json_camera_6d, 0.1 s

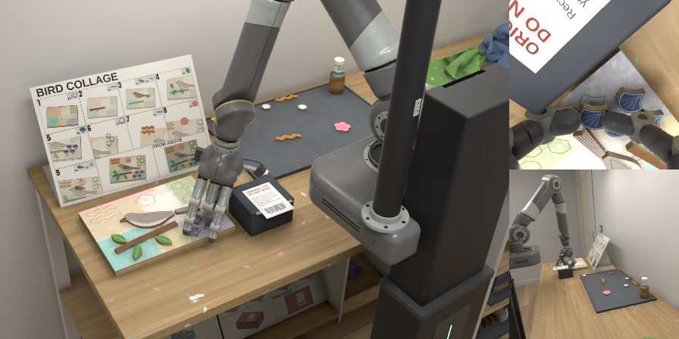R -101 93 1697, -20 82 53, -22 49 -84, 20, tips 0 -25 158, 30 109 169, 0 19 160, -30 109 169. Base. Camera 1136, 3 -80 -60
{"arm": {"position": [-0.101, 0.093, 1.697], "rotation": [0.956, 0.283, -0.080, -0.217, 0.494, -0.842], "gripper": 0.020, "thumb": [0.000, -0.025, 0.158], "index": [0.030, 0.109, 0.169], "middle": [0.000, 0.019, 0.160], "ring": [-0.030, 0.109, 0.169]}, "base": [0.000, 0.000, 0.000]}

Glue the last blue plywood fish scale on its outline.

{"arm": {"position": [-0.102, 0.100, 1.701], "rotation": [0.954, 0.288, -0.087, -0.225, 0.492, -0.841], "gripper": 0.005, "thumb": [0.000, -0.023, 0.157], "index": [0.030, 0.109, 0.168], "middle": [0.000, 0.014, 0.158], "ring": [-0.030, 0.109, 0.168]}, "base": [0.000, 0.000, 0.000]}
